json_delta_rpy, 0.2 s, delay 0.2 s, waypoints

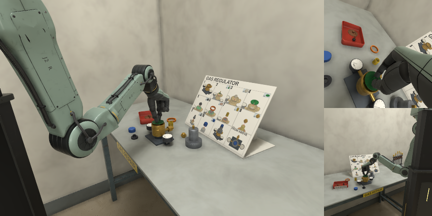R 320 461 909, 0 0 -100, 46 89 0, 0, tips 20 44 148, 22 70 149, 8 54 76, -13 52 67. Base. Camera 365 -385 1235, -3 95 -31, 100 1 -6

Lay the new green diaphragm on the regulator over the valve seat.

{"arm": {"position": {"x": 0.4, "y": -0.1, "z": -10.5}, "rotation": {"roll": 0.0, "pitch": 0.0, "yaw": -0.1}, "thumb": {"thumb_x": 2.0, "thumb_y": 12.4, "thumb_z": -4.2}, "index": {"index_x": 1.9, "index_y": -12.5, "index_z": -4.7}, "middle": {"middle_x": 0.0, "middle_y": 0.0, "middle_z": -0.1}, "ring": {"ring_x": 0.0, "ring_y": 0.1, "ring_z": 0.0}}, "base": {"forward": 0.1, "left": 0.0, "turn_left": 0.0}}
